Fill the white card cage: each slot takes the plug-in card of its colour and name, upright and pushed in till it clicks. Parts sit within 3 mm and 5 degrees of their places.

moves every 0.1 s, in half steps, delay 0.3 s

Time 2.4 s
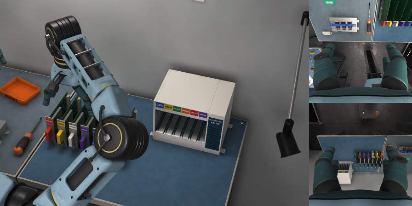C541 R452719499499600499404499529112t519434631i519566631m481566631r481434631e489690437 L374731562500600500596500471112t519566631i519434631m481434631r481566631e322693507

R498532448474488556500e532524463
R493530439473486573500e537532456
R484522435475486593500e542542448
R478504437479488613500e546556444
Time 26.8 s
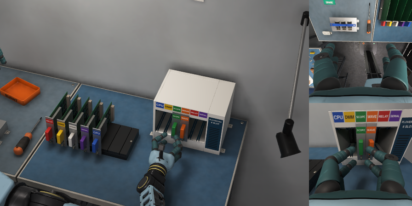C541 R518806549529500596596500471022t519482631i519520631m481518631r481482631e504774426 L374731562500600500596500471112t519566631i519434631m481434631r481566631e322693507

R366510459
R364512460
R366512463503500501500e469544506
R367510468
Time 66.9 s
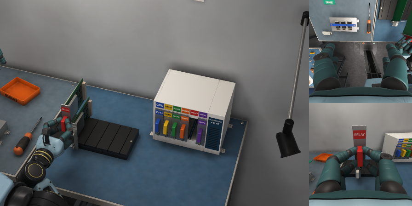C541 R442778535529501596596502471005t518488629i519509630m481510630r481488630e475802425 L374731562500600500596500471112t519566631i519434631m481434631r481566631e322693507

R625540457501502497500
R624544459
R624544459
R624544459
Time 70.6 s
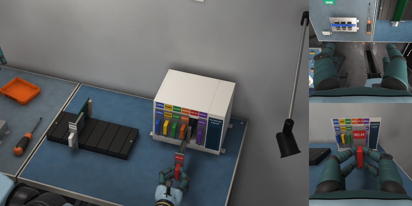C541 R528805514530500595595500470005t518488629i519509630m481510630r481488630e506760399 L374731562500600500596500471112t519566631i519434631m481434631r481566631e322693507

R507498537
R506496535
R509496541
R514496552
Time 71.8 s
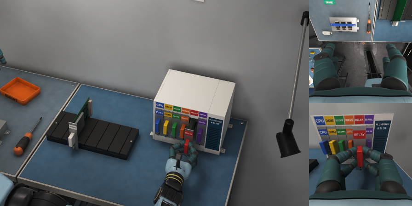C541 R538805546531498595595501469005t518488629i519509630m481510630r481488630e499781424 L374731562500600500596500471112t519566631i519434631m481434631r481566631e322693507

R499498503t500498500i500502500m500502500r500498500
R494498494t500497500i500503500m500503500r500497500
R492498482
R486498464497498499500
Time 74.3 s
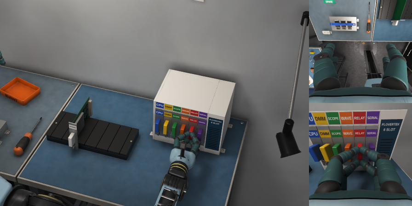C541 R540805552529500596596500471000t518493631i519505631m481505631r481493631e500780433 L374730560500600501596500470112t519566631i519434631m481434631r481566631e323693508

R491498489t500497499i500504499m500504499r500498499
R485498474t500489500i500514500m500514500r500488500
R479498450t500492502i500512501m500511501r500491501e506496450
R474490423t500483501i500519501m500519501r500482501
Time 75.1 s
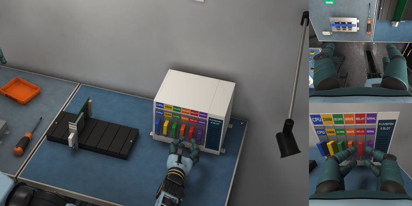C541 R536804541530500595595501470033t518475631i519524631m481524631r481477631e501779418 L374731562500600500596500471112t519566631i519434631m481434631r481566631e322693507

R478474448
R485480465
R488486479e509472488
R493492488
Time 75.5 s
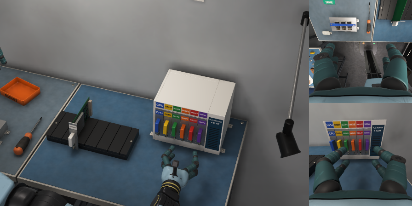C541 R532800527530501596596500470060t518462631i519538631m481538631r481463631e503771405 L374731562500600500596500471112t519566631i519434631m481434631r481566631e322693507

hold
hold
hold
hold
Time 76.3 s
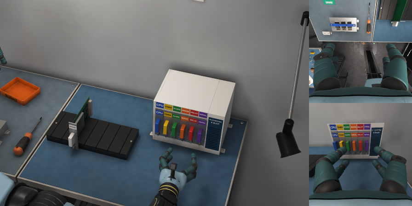C541 R531799525530500596596500470060t518462631i519538631m481538631r481463631e504767403 L374731562500600500596500471112t519566631i519434631m481434631r481566631e322693507

hold
hold
hold
hold
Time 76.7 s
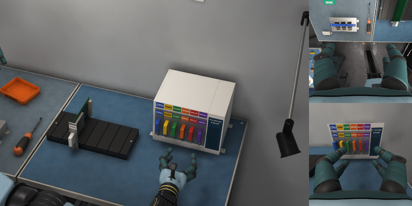C541 R531799525530500596596500470060t518462631i519538631m481538631r481463631e504767403 L374731562500600500596500471112t519566631i519434631m481434631r481566631e322693507

done
